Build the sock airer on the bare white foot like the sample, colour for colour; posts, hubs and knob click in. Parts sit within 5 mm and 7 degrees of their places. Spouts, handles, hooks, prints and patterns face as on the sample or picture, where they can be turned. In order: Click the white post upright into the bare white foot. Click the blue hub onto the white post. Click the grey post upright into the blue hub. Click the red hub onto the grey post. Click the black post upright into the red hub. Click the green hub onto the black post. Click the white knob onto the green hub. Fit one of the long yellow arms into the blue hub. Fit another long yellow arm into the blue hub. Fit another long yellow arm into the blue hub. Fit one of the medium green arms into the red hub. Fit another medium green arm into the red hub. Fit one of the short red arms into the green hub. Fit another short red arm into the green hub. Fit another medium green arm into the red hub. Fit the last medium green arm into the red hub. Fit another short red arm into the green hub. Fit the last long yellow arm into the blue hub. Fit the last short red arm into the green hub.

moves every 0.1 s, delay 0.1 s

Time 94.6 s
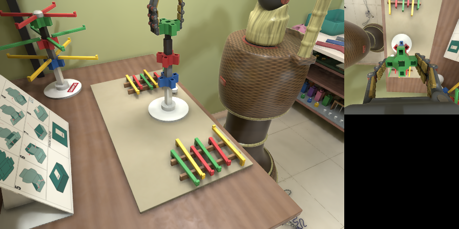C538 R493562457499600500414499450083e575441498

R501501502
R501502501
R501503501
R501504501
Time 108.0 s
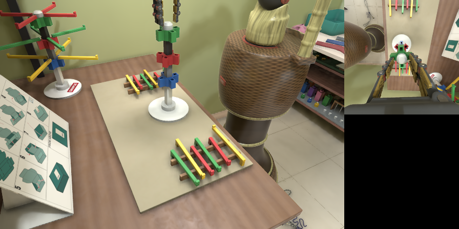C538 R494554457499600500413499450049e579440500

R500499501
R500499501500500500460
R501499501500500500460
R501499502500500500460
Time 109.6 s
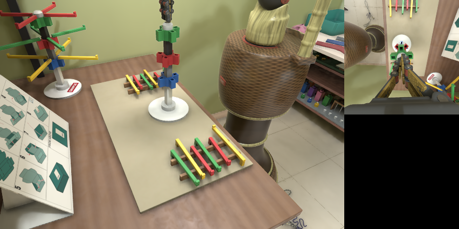C538 R494553457500600499413499450000e579440500

R497484506
R492483513
R486490522
R481503531500501500500
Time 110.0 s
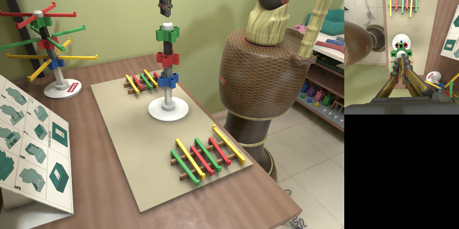C538 R492549459500600499413499450000e580439501

R479516536
R480531539
R483541539501501501500
R487551538501502501500
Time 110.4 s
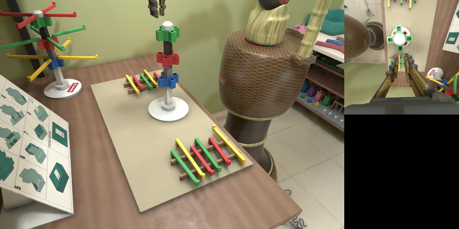C538 R484555472500600499413499451018e574441502

R490557535
R492560534500502501500
R492560533
R492560533501502501500
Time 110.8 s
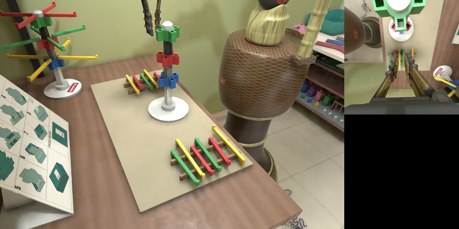C538 R479577486500600499412500453018e562446503

R492561533
R492561533500501501500
R492560532500501501500
R492558530
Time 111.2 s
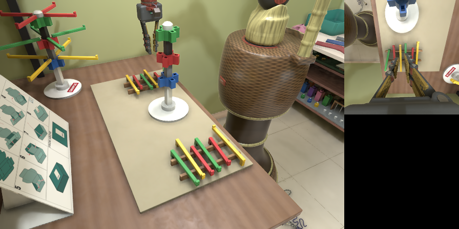C538 R475601499500600499411500455018e545455506

R492555527501501501500
R495546521
R497536515
R499524508
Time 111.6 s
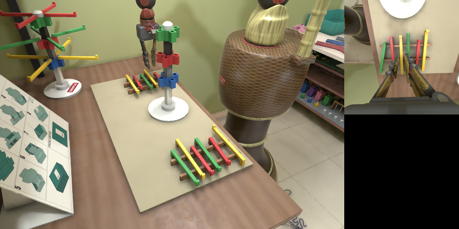C538 R471624510500600499410500456018e530468511

R500515504
R500507501
R501503501
R501500500
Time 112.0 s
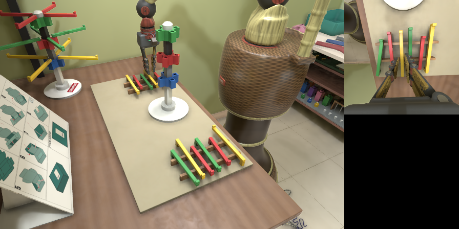C538 R471632512500600500410500456018e525473512

hold
R501499500
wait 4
R501498499
hold
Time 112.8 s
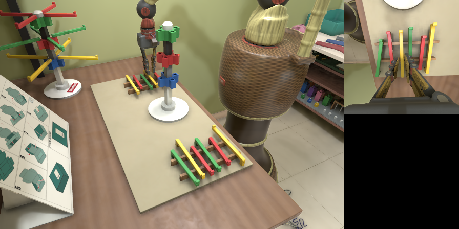C538 R470632513499600500410499456018e525473512

R501499499
hold
hold
R501498500
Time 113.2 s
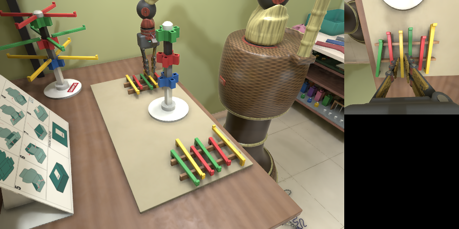C538 R470632512499600500410499456018e525473512

R501501501
R501507501499501501500
R501513501
R500516501
R500514501
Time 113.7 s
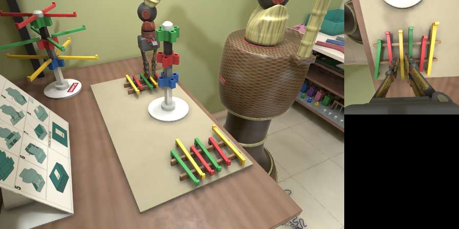C538 R470636512499600499410499457018e523475512

R501511500
R502506500500500500482
R502503500
R501501500
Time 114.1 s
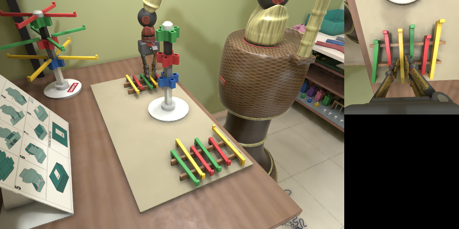C538 R470641513499600499410499457018e520479512

R501500500
hold
hold
R501489500
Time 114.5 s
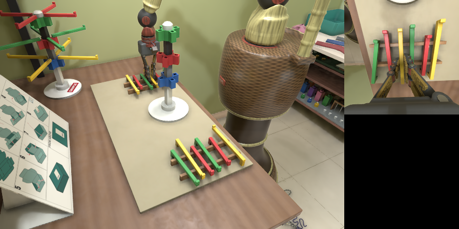C538 R470641513499600499410499457012e520479512

R501478500
R504469498500499501500
R511467495500496500500
R522465487500488500500
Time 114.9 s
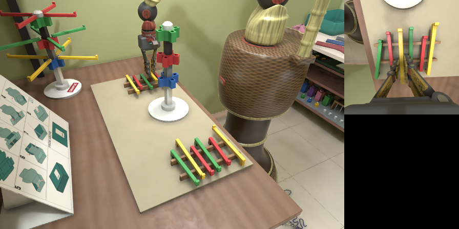C538 R471633512498600499410498456011e524474512

R535465480501479499500
R544468474501469499500
R546470473500462500500
R547472473500458499500
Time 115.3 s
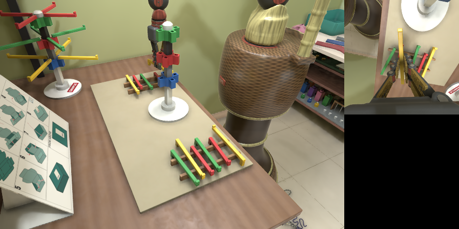C538 R485620504498600500429499430011e538462508

R547473473500457499500
R547474472500456499500
R547474472500456499500
R547474472500456498500
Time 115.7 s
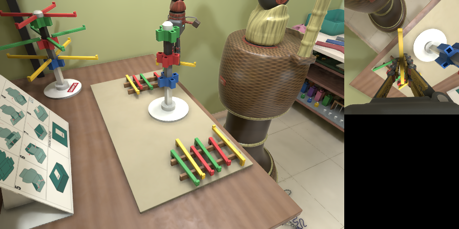C538 R504609493498600500481500402011e556452503

R544475472500458498500
R537477472499463499500
R529481473499470499500
R515487474499479499500
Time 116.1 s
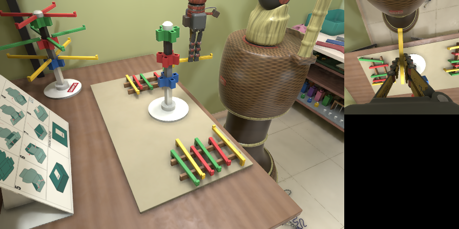C538 R520600481498600500535501406011e574445502

R502493476499487499500
R492497481499494499500
R490500487500497499500
R493500494
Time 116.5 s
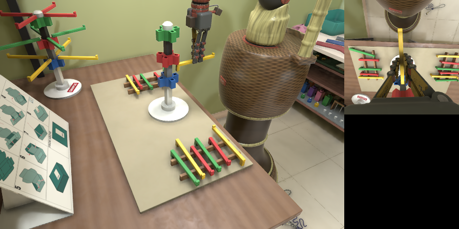C538 R521598472499600500550500413011e577444500

R497499498
hold
R500498501
R500499501
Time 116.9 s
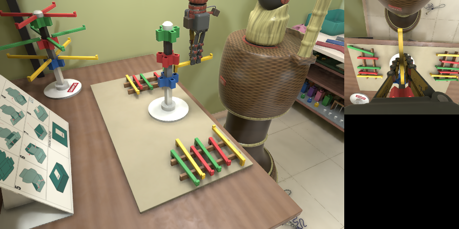C538 R519598471499600500550500414011e575445498

hold
hold
hold
hold
R501498502
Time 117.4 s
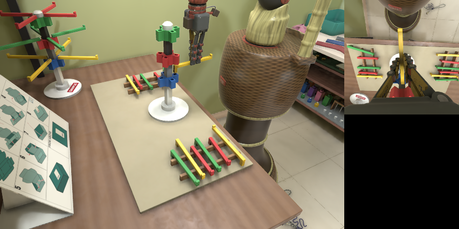C538 R519598471499600500550500414011e575445498

hold
hold
R501499502
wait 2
R500500502
R499502503
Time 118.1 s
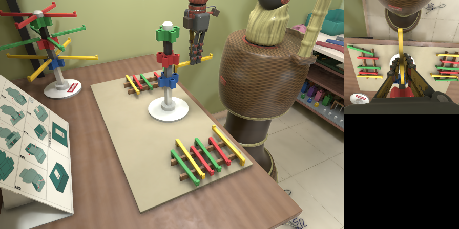C538 R519598471499600500550500414011e575445498

R500503503
R500503502
R501504501
R501506501
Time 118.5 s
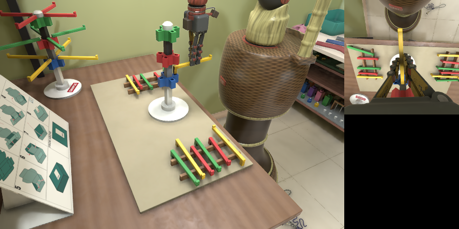C538 R519600471499600500550500414011e573445498

R501509501
R501511501
R501509501
R501504501
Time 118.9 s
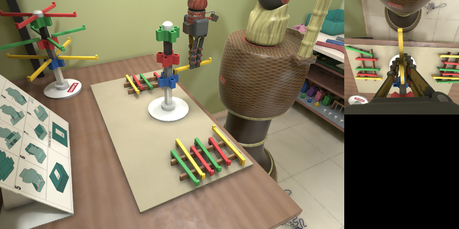C538 R519604471499600500550500414011e570447496

Re488498495
R501499501
hold
hold
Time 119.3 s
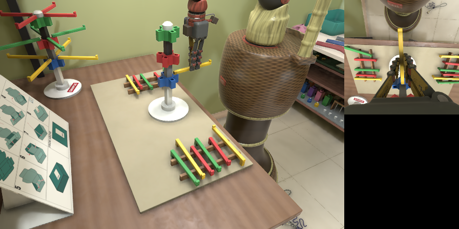C538 R519605471499600500550500414011e568447495

hold
R501498502499500499511
hold
hold
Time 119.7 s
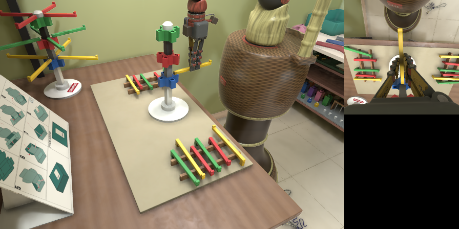C538 R519605471500600499550499413011e568447495

R501499501
hold
hold
hold
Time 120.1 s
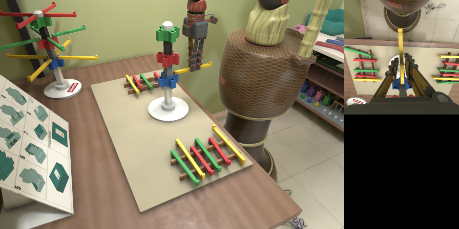C538 R519606471500600499550499414022e568447495

hold
R500494501
R501486501
R503480497500502501500
R507479491500504501500
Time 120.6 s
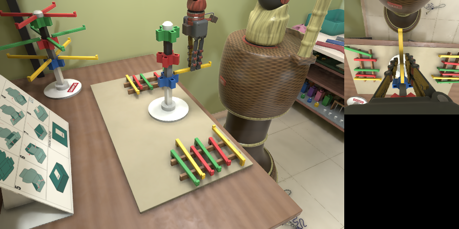C538 R519604471500600499550499414023e569446496

R511485482500509500500
R513494473500516499500
R514505465500524499500
R515514460500532500500
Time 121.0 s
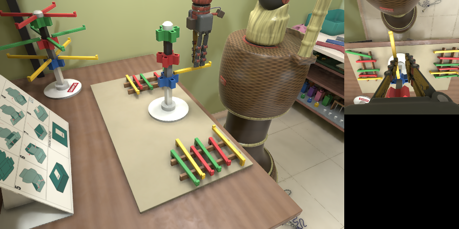C538 R523598464499600500539500408023e575444496

R516520457499539500500
R518523456499542500500
R517524455499542500500
R517525456499542500500
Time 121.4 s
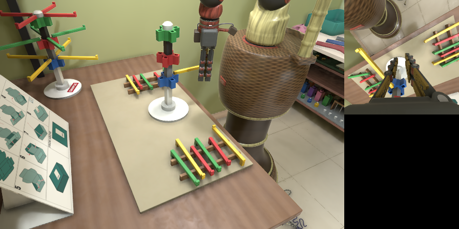C538 R528605447499600500490500400023e571448484

R516526456498542500500
R516526456498542501500
R515526457499540501500
R515527459499536500500
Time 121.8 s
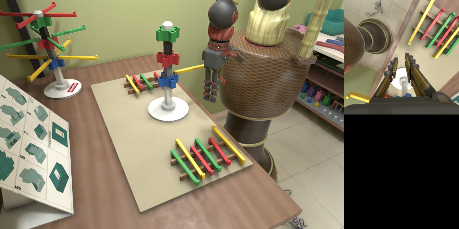C538 R535616429499600500437500422023e567456469

R513527465498529500500
R510525473498519500500
R506520483499510500500
R504514491499504500500
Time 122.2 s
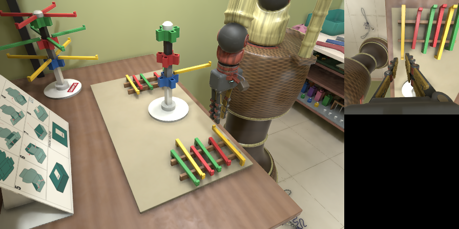C538 R540627414499600501412499453023e566465455

R502508497499502500500
R501503499
hold
R501500501
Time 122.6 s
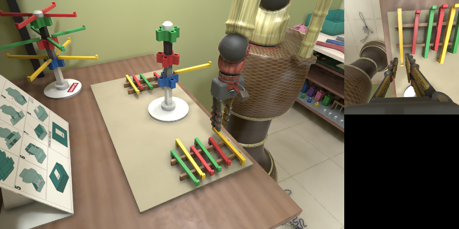C538 R541632411499600500410499457023e565469451

hold
hold
hold
R501504501499499500500
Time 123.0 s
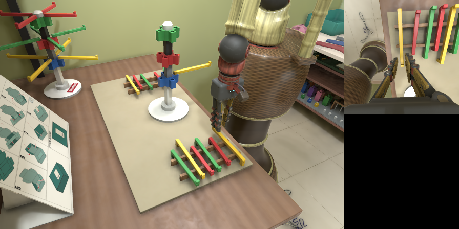C538 R541632411499600500410499457023e565469450

R501510501
R501516501
R501516500499500500478
R501514500
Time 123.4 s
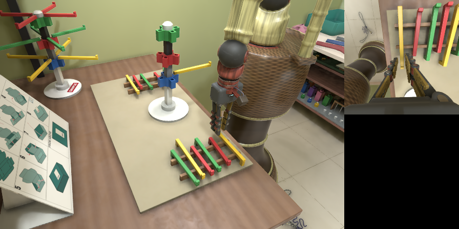C538 R541637411499600499410499456023e564472448

R501510501
R500505501
R501501502
hold
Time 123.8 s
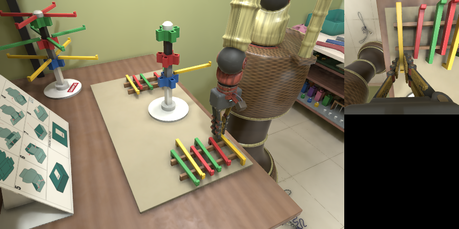C538 R541641410500600499410499456012e562475446

hold
R501490501
R500481501
R497472501
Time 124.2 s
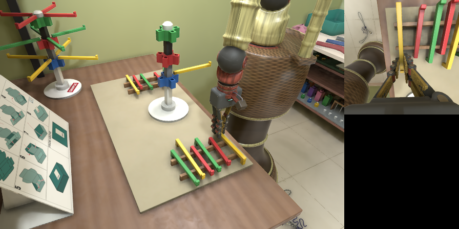C538 R541639411499600499410499456011e562475446

R492470503500499500500
R479470504500496500500
R466472507500491500500
R452474509500483500500
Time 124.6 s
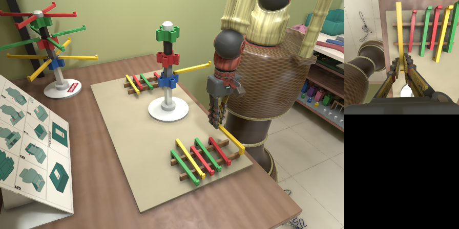C538 R535628412499600498412499453011e564467453

R444475510501475501500
R440475510501468501500
R440476511501464501500
R439477511500463501500
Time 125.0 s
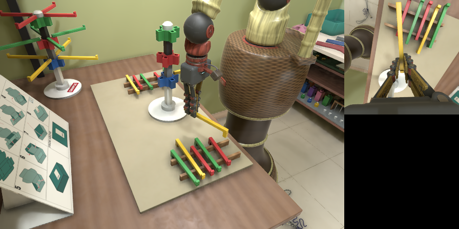C538 R513619415500600499435499424011e556465461

R439477511500463501500
R439477511501463501500
R439476511501463501500
R439477511500463501500
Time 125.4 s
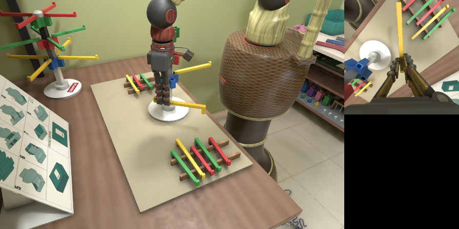C538 R488610420500600499480499402011e547465466

R440477512500463501500
R442478513500465501500
R447480515500469501500
R459484516500476501500
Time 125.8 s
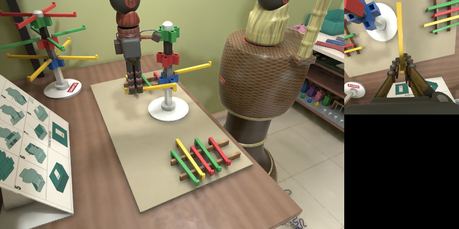C538 R464601424500600499530499404011e537469470

R473488518500484501500
R490492519500491501500
R501496520500495501500
R509499517
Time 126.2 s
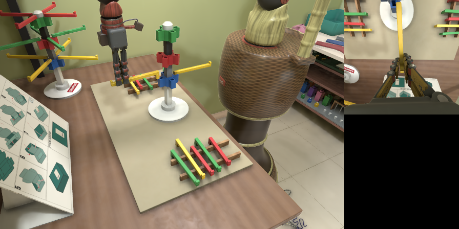C538 R454597431500600499549499413011e532471473

R510500512
R507499506
R505500503
hold
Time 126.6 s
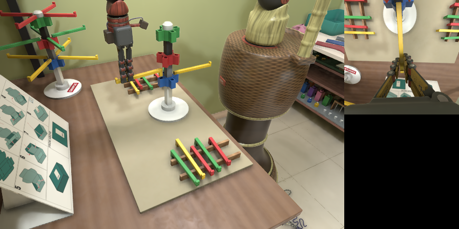C538 R457598435499600499550500413011e534468476

R501498502500499500500
hold
R501498502500500500500
hold
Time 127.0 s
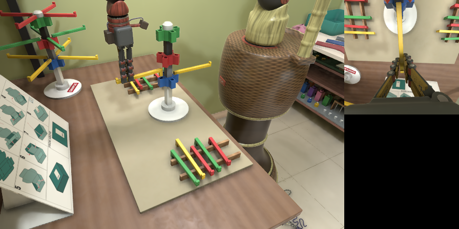C538 R457598435499600499550500414011e534468476

hold
R501499501
R502501501500500501500
R502505502
R502509502
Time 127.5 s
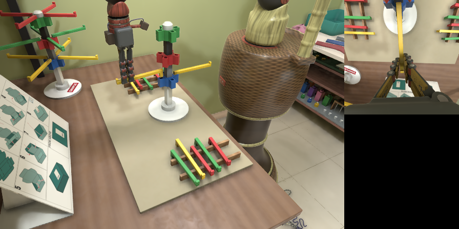C538 R457599435499600500550500413011e534468476

R501511502
R501512501
R501508501
R501504501
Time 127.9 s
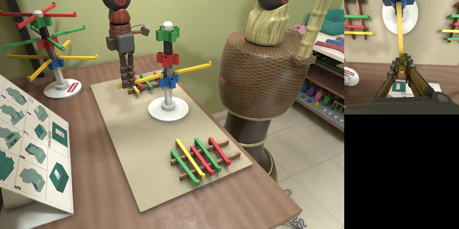C538 R458604435499600500550500413011e533470475

hold
hold
hold
R501498501499500500511
hold
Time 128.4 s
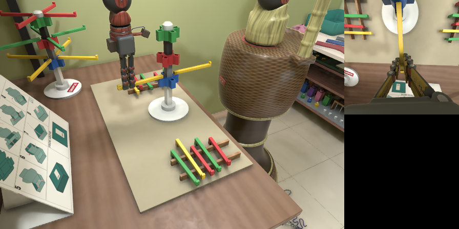C538 R458605435498600500550501413011e532471474

hold
hold
hold
hold
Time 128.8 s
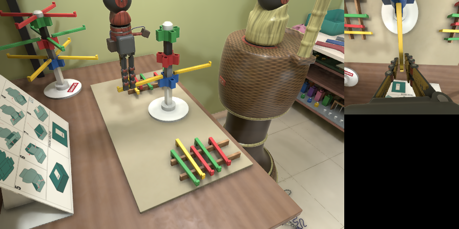C538 R458605435498600499550500414023e532471475

R501494501
R501486501
R504480498500501500496
R509480493500503500500
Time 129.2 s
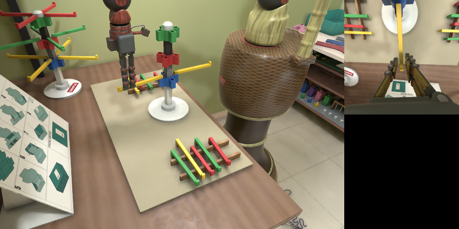C538 R458603435498600499550500413023e533470475

R518488484500508500500
R526498475500516500500
R534509468500525500500
R539516463500534500500
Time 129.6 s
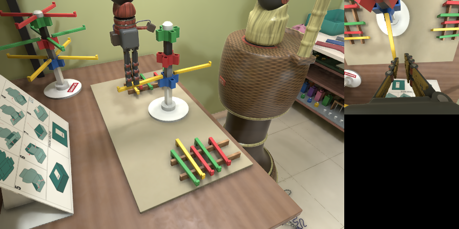C538 R464598429498600499540500408019e538467473

R542521462500539500500
R542523462499542500500
R541523462499543500500
R541523462498543499500
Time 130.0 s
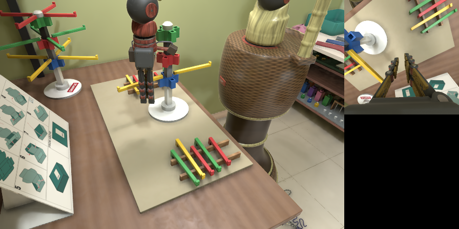C538 R480607413498600500490500401019e543469463

R542524463499542499500
R542524463499542500500
R540524463499540500500
R539525464498536500500
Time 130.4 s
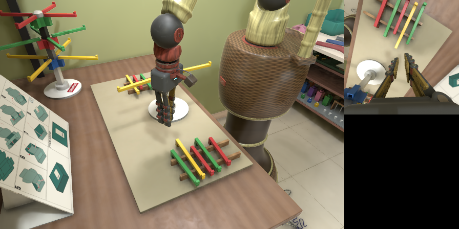C538 R496617397499600501436500423019e548474452

R533525470498527500500
R526522478499517500500
R516517486499509500500
R509512492499504499500
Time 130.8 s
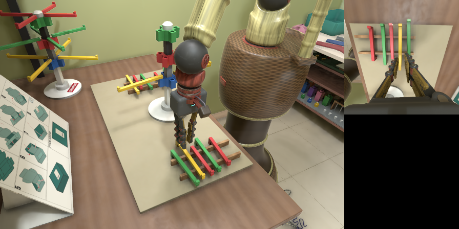C538 R510628384498600500412499453019e552481442

R505507497
R502503500
R501500501499500500500
R501499501
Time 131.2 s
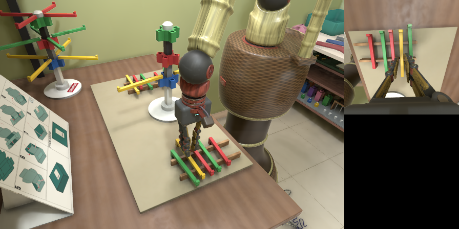C538 R512632382499600500410499456019e552484440

hold
hold
R501504501
R501510500499501501500
